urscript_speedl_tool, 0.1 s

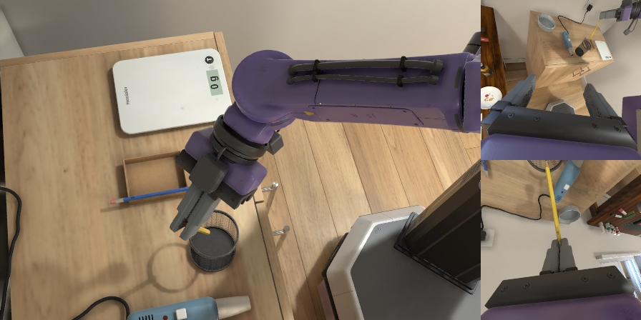R -25 679 223, -45 71 -54, 77 0 -64, 7. L 388 631 -92, -68 64 37, 22 -30 93, 94. Camera 952, 6 90 42, 100 -7 0

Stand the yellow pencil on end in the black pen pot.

speedl(in_tool([0.113, 0.007, 0.072, 0.00, 0.00, 0.00]), a=5) # right
rq_move(255) # right
speedl(in_tool([0.000, 0.000, 0.000, 0.00, 0.00, 0.00]), a=5) # left
rq_move(0) # left
